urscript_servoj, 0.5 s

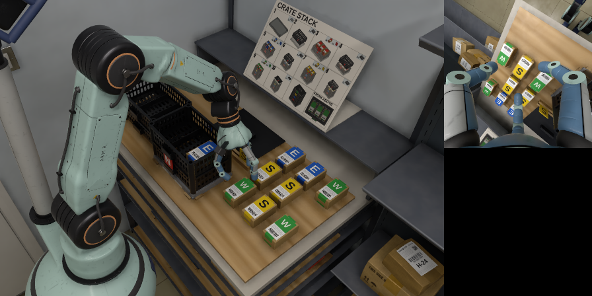R joints -6 11 117 -31 54 -65, 405 -64 233, 0 -41 -91, -1 91 -41, 77, tips 0 -47 146, 41 23 147, -40 24 147. Torso joints 312. Base. Camera -101 -622 1091, 43 55 -71, 79 -62 0
servoj([-0.0985, 0.1934, 2.0421, -0.5456, 0.9389, -1.1258])
rq_move(116)
set_thumb([0.000, -0.047, 0.146])
set_index([0.041, 0.023, 0.147])
set_middle([-0.040, 0.024, 0.147])
set_torso([0.312])
set_base([0.000, 0.000, 0.0000])

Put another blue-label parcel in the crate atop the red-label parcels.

servoj([-0.0998, 0.1939, 2.0417, -0.5460, 0.9398, -1.1245])
rq_move(115)
set_index([0.040, 0.024, 0.147])
set_base([0.000, -0.037, -0.0018])
